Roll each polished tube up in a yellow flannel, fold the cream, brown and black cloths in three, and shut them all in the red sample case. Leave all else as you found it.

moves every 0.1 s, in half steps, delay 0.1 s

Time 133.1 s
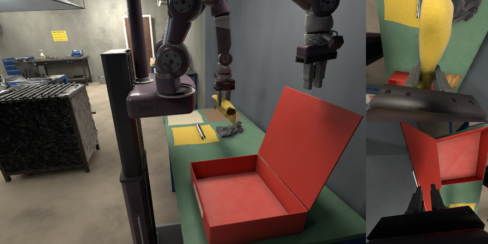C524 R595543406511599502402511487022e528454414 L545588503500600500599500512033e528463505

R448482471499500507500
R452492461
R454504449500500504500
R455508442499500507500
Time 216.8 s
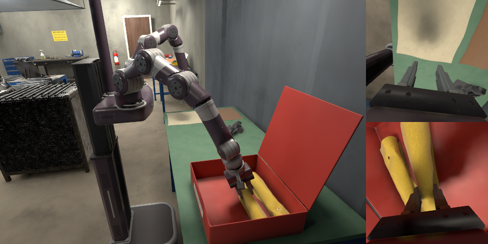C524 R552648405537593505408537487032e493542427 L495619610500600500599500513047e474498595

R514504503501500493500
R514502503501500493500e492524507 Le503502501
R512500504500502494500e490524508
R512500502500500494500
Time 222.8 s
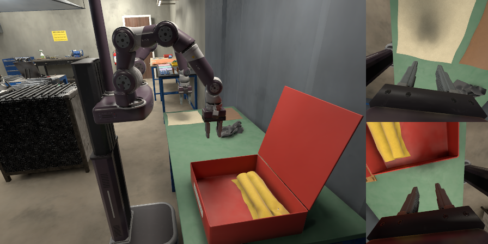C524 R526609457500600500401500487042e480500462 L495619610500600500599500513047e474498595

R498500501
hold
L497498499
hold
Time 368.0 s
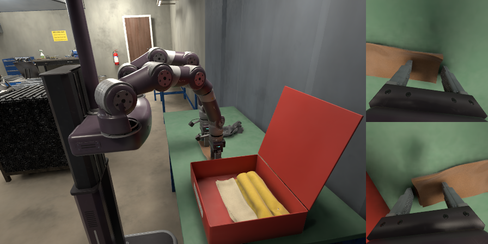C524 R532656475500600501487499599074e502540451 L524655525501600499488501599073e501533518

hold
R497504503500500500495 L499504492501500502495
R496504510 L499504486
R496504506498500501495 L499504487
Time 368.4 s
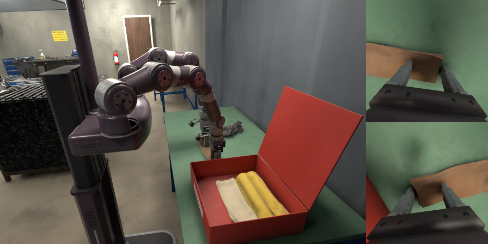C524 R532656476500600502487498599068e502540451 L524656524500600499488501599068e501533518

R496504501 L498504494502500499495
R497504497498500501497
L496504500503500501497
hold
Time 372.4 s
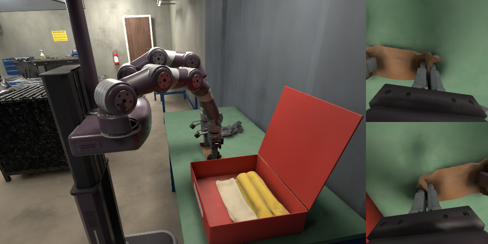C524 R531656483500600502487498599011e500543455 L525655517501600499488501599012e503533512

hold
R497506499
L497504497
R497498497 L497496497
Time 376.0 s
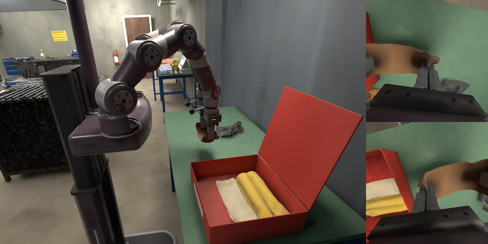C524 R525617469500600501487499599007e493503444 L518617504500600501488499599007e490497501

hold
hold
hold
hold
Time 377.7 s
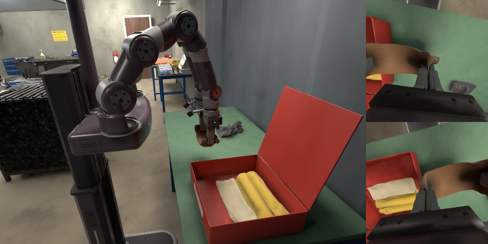C524 R522613449500600501487499599007e494495434 L516613484500600501488499599007e486493489

R495492418 L494492416
R497498417 L496496415
R498498415 L499498416
R500498414 L499498416
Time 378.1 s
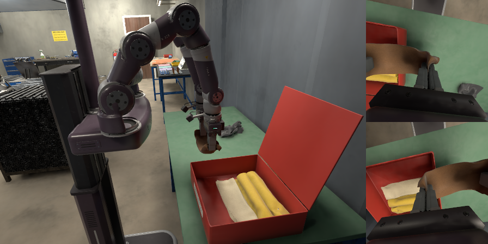C524 R521612431500600501487499599007e495491423 L515612467500600501488499599007e484493478

R501498416 L500498414
R500498418 L498500415
R499500416 L499498416
R499498416 L499498416
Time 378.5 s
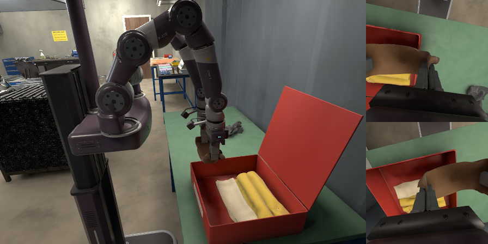C524 R521612414500600501487499599007e496490412 L515612449500600501488499599007e482496467

R499498416 L499498416
R499498416 L499500416499500498500
R500498418 L499500416
R499500427500502500500 L499500427
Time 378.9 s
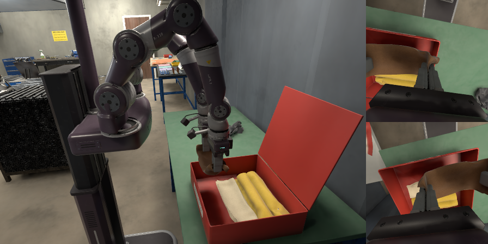C524 R521612396500600501487499599007e496489399 L515612431500600501488499599007e481500458

R499502444 L497502445
R500502457497500499500 L499504460
R499502464 L497504465
R498502473 L498502473
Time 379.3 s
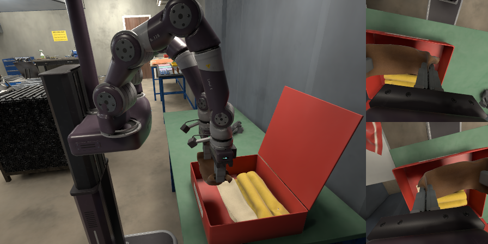C524 R521612384500600501488499599007e496490391 L515613419500600501488499599007e479504451

L497500486
hold
R499498503
hold
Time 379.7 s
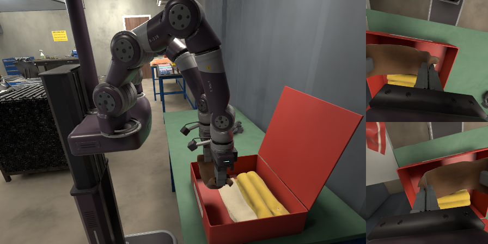C524 R521613381500600500488500599007e496491388 L515613416500600500488500599007e479506449

hold
hold
R497498503 L500498504
R498498505
hold
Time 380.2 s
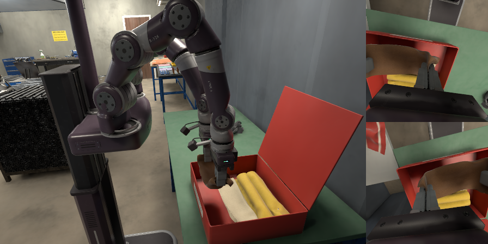C524 R521613381500600500488500599007e496491388 L515613417500600500488500599007e479506449

hold
hold
R501524502 L499526503
R502552506 L500552506
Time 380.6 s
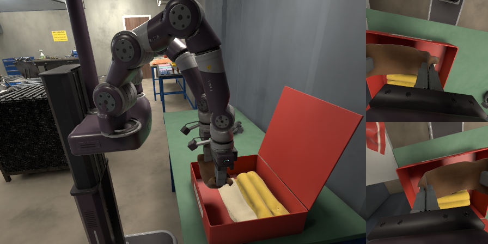C524 R522613382500600500488500599007e496491389 L516613417500600500488500599007e479506449

R505564507 L503566507
R504564505 L504564505
R500562504 L500564504
R494562502 L495562504
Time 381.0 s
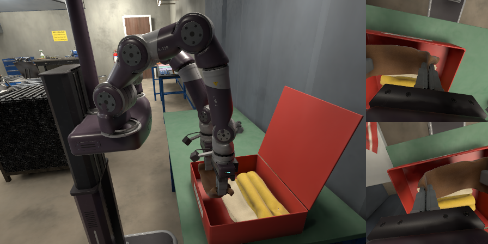C524 R523625382499600500488499599007e504501388 L517625418500600501488499599007e483515447

R494562502 L494562502
R496560501 L494562502
R494550500 L494552500
R492538501 L492540501
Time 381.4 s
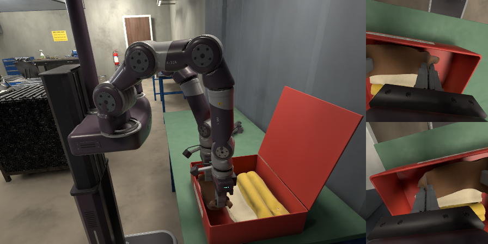C524 R523639383500600501488499599007e509513386 L516639418500600501488499599007e485526445

R492532501e502518499 L492532501e507524491
R492530501 L492530501
R494526500 L494528500
R496524501 L496524501
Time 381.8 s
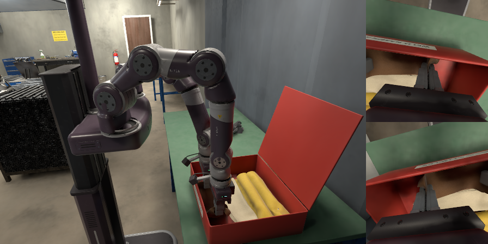C524 R521647383500600500488500599007e511521386 L515647418500600501488499599007e486532443

R496520501 L495522504
R496518501 L496518501
R496510501 L496512501
hold
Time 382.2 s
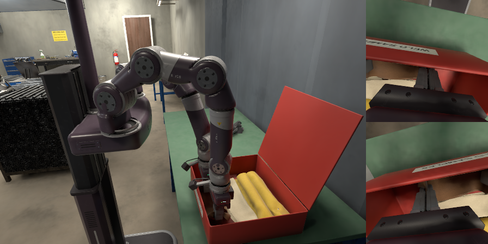C524 R521652383500600500487500599007e511526385 L515652418500600501488499599007e486537443

hold
hold
hold
R500498489500500500540 L498498512500500500540
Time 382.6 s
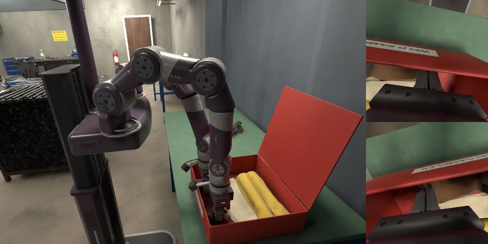C524 R521653382500600500488500599007e511526385 L515653418500600501488499599007e486537443

R500498478500500500540 L496498523500500500540
R500498474500500500540 L494498528498500501540
R502498478500500500531 L493496526498500501523
R501496487 L497496519500500500500
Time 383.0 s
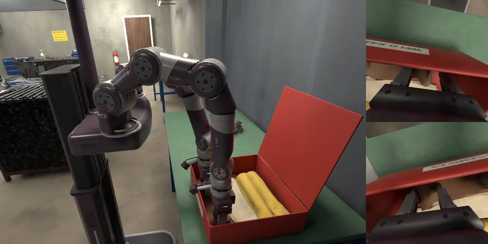C524 R522653378500600501488499599063e510527382 L514653422500600500488500599070e487536444

hold
hold
L496498501
hold
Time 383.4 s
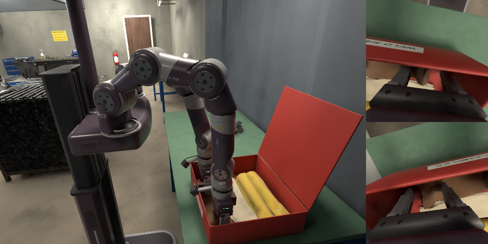C524 R522652377500600501488499599070e510526381 L514652423500600500488500599070e487535445

hold
hold
R499476503 L500476500
R501452502 L501452502
R501440502 L501440502
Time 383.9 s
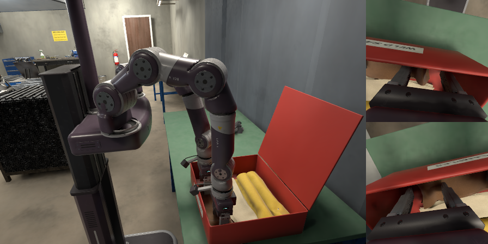C524 R522651377500600501488499599070e510525381 L514651423500600501488499599070e487533445

R499444503 L499444503
R499464503 L501464502
R498486501500500500500
L500498500
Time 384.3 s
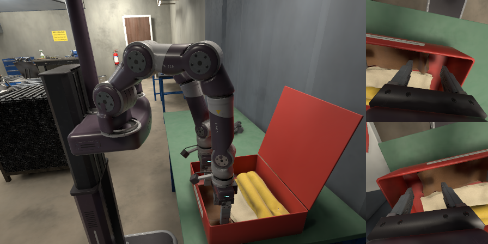C524 R522640377500600500488500599070e507515382 L514640424500600500488500599070e486524447

hold
L496498501
hold
hold
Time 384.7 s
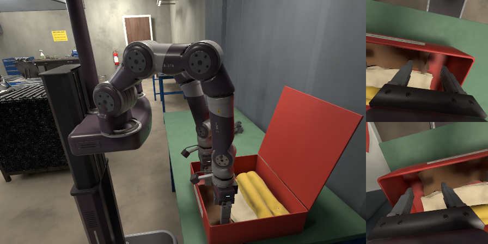C524 R522640377500600501488499599070e507515382 L515640423500600500488500599070e486524447

L496498501
hold
hold
hold
R497508508504500500480 L507508495496500500480
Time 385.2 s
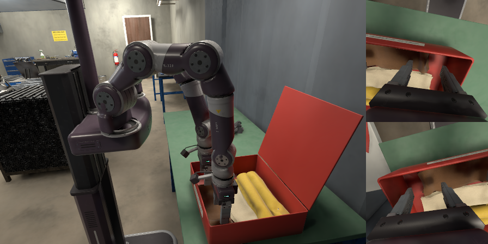C524 R522640377500600501488499599070e507515382 L514640423500600500488499599070e486524447

R497520514507500501500 L514520488493500499500
R499526518509500501500 L519526484490500497500
R500522517509500501500 L517524484490500497500
R500512511 L510514492493500499500
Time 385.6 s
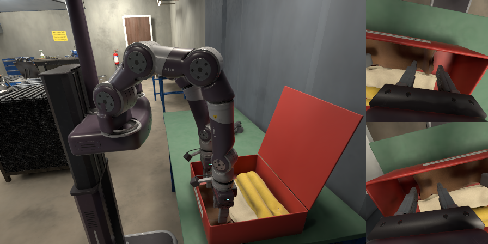C524 R522645379499600506488494599050e507519382 L518645421501600496488504599050e488528447

hold
hold
hold
hold
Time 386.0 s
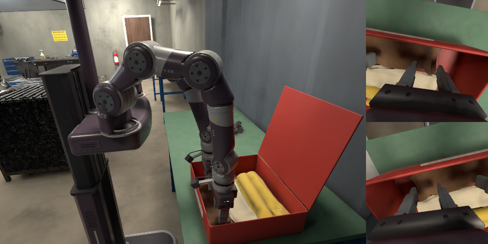C524 R522646380499600507488493599050e507521382 L519646420501600494488507599050e488530447

hold
L501498502
L501498502
L500498500
hold
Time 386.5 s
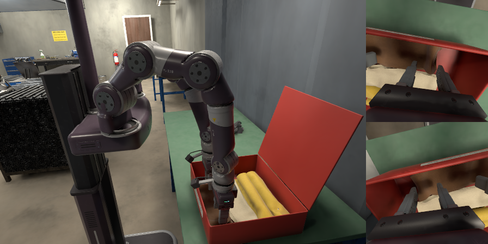C524 R522646380499600507488493599050e507521382 L519646420501600493488507599050e488530447

hold
hold
R495510504 L498512501
R497520508 L497522499
R497520510 L497522499
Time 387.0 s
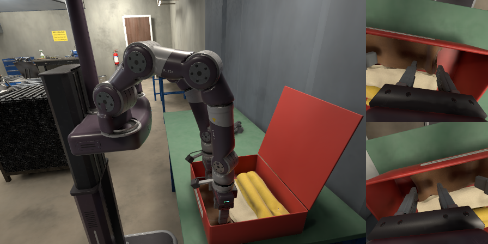C524 R522647380499600507488493599050e507522382 L519647419501600493488507599050e489531447

R497512510 L499514498
R496510510 L497510499
R496508512 L497508499
R497508510 L498508501
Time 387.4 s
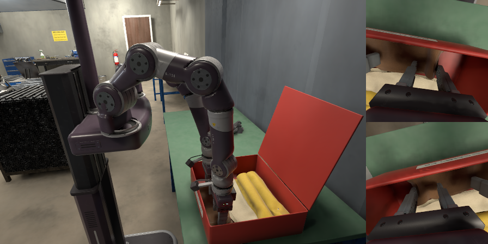C524 R522651382499600507488493599050e508526383 L519651419501600494488506599050e489535446

R497508508 L498508501
R497510508 L500506500
R497512508 L500506500
R499514507 L500506500
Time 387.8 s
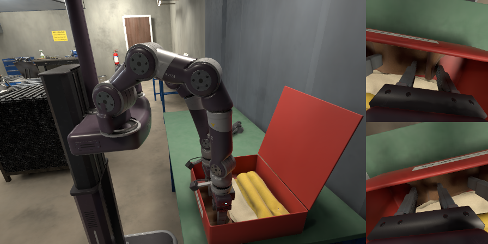C524 R521652383499600506488494599051e508526384 L519653418501600494488506599050e489538446

R500510504502500499500 L499506503
R499504498 L497502510
R500502489 L496502517
R502502484 L496502521
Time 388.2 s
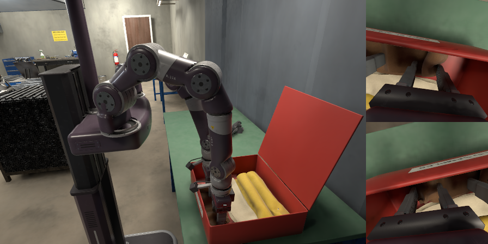C524 R522654384499600507488493599050e508528384 L519653419501600494488507599050e489538446

R501502482 L496500521
R501502482 L495500519
R501502482 L494498517
R500500489 L496498512
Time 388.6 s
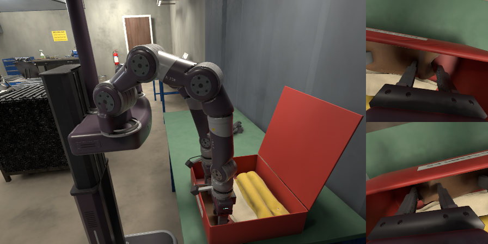C524 R522654380499600507488493599050e508529381 L519654423501600493488507599050e490537448

R499500496
hold
hold
hold
R498480501 L498480501
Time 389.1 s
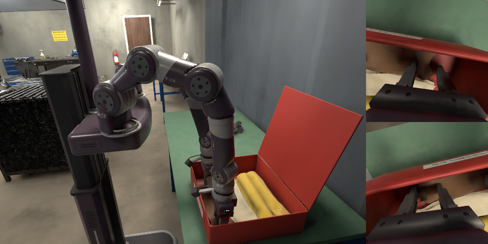C524 R522654379499600507488493599050e508529380 L518654424501600493488507599050e490536449

R498460501 L498460501
R501446497493500499500 L497446497507500501500
R501444497487500499500 L495446493514500503500
R502462499488500498500 L498462494513500501500
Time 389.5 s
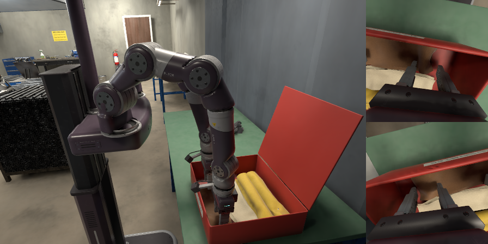C524 R523648378499600505488494599050e507522381 L518647424501600495488505599050e489531448

hold
hold
hold
R497508508503500501500 L497508493496500500500
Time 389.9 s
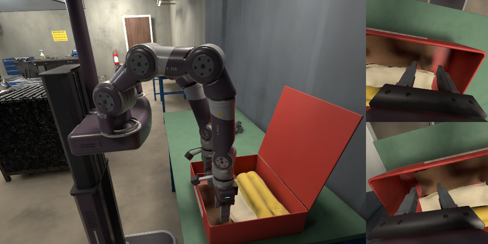C524 R523643378500600501488499599050e509517382 L518643423500600501488499599050e488528447

R497516514507500501500e505520496 L496518484491500499500
R498522516510500503500 L497522482489500500500
R500522515509500501500 L499522481491500499500
R498518512506500500500 L499520487493500499500
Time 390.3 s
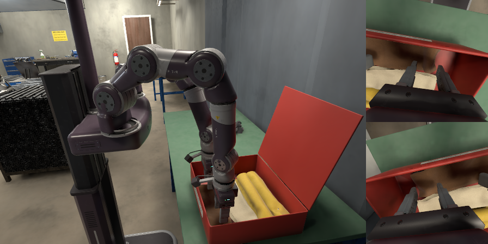C524 R523646380499600505488495599050e510521382 L518646420500600496488504599050e488531446

R499514507 L497518493
R498514505 L499514496
R498516505 L499514498
R498514505 L499512498
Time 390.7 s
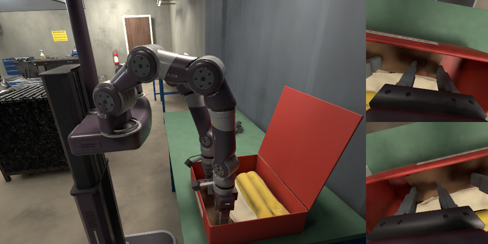C524 R523650382499600508488492599050e509525382 L518650418501600493488507599050e488535446

R497510503 L498512501
R497508503 L498510501
R499510503 L498510501
R499510503 L497512499
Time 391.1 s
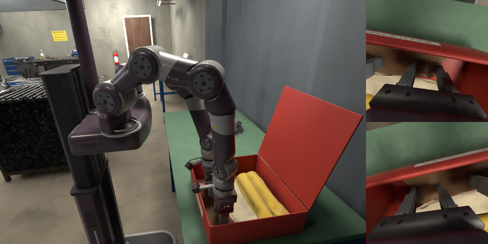C524 R523653382499600507488492599050e509528383 L518653418501600493488507599050e488538446

R499510503 L498512501
L498512501
R499510503 L498512501
hold
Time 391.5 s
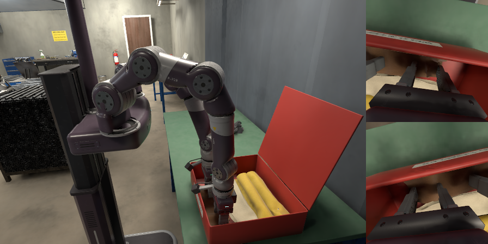C524 R523654382499600507488493599050e510529383 L518653417501600494488506599050e488539445

hold
hold
R499506503 L498508501
R498504501 L499504503
R499504498 L498504505
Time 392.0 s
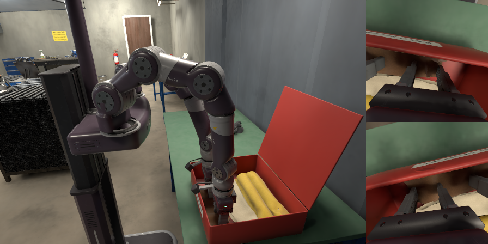C524 R523654382499600506488494599051e510529383 L518653417501600494488506599050e488539445

R500504496 L497504508
R501504493 L496504512
R501504491 L494504513
R501504491 L494504513
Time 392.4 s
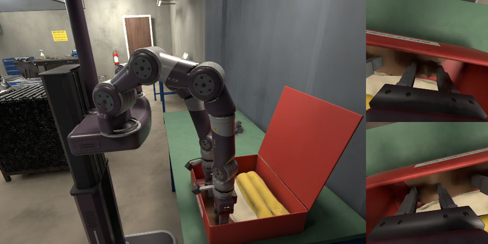C524 R523654382499600507488493599050e510529382 L518653418501600493488507599050e488538446

R501504491 L496504512
hold
R499502496
hold
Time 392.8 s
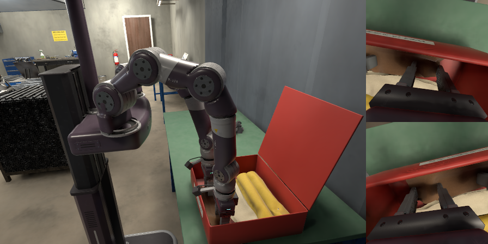C524 R524654380499600507488493599050e510529381 L518654420501600493488507599050e489538447

hold
hold
hold
R499502496 L495504509
R498502494 L494504513
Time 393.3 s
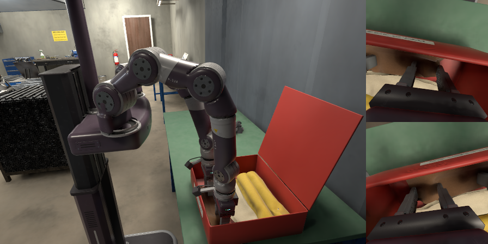C524 R524654380499600507488492599050e510529381 L518654420501600493488507599050e489538447

R499502492 L496504517
R499502492 L496502517
R499502492 L495502515
R498502494 L494502513
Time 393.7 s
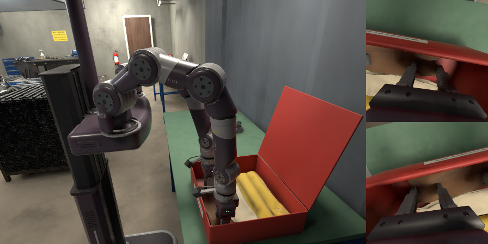C524 R524654378499600507488492599050e509529380 L518654422501600493488507599050e489537448

R499502496 L496502510
hold
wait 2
R497492499 L495492504
R497482499 L495482504
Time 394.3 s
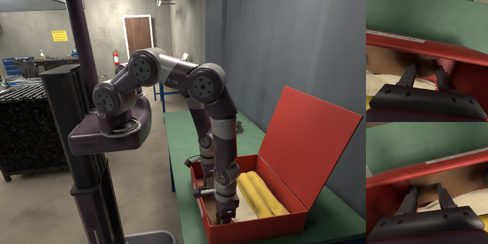C524 R524654378499600507488492599050e509529379 L518654423501600493488507599050e490536448

R496474501 L499474503
R497468503 L499470503
R501458504496500500500 L503460501504500500500
R508446503493500499500 L508446499509500501500
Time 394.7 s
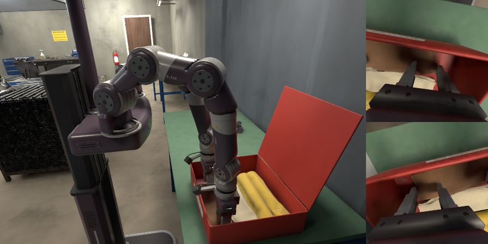C524 R524650378499600507488492599050e509525379 L518650424501600493488507599050e489532449

R510442503491500499500 L511440500511500500500
R510444503491500499500 L511444500509500501500
R503464503494500500500 L504464500
L500486500503500501500
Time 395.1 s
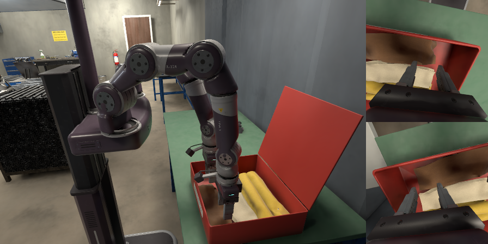C524 R526638378500600502488498599050e509514383 L520638423501600499488501599050e488524448

L498496501
hold
R499494503500500500496 L499496503500500500496
R500476504 L500478506
